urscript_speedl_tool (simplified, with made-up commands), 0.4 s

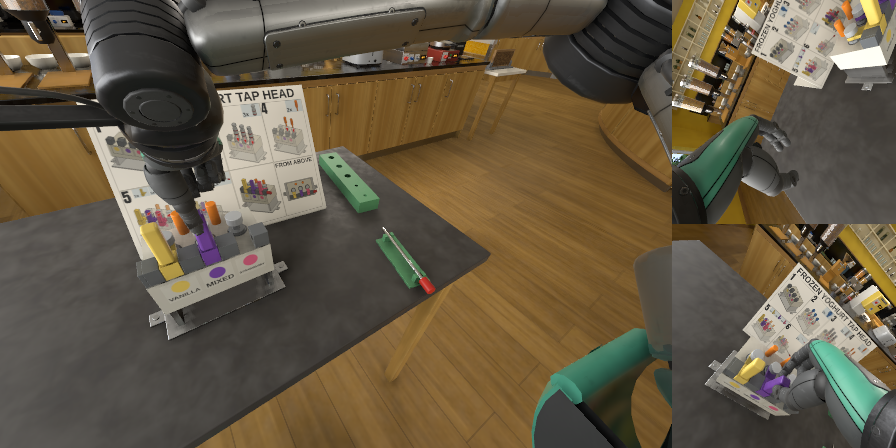R -168 221 249, 1 100 3, -55 -2 84, 4, tips 16 34 125, 16 60 125, 7 45 63, -10 43 56, -22 42 51. L -461 210 82, -26 96 1, 5 2 -100, 38, tips 15 -20 124, 24 -73 125, 6 -73 126, -10 -40 66, -21 -39 59. Base. Head -22 33. Camera 427, 4 66 75, 100 -6 0

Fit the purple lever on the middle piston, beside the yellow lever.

right: speedl(in_tool([0.000, 0.000, 0.000, 0.00, 0.00, 0.00]), a=5)
right: rq_move(239)
right: set_thumb([-0.003, -0.033, 0.008])
right: set_index([-0.004, 0.035, 0.009])
right: set_middle([0.000, 0.000, 0.000])
right: set_ring([0.000, 0.000, 0.000])
right: set_little([0.000, 0.000, 0.000])
left: speedl(in_tool([0.000, 0.000, 0.000, 0.00, 0.00, 0.00]), a=5)
left: rq_move(155)
left: set_thumb([0.000, 0.000, 0.000])
left: set_index([0.000, 0.000, 0.000])
left: set_middle([0.000, 0.000, 0.000])
left: set_ring([0.000, 0.000, 0.000])
left: set_little([0.000, 0.000, 0.000])
set_base([0.000, 0.000, 0.000])
set_head([0.00, 0.00])
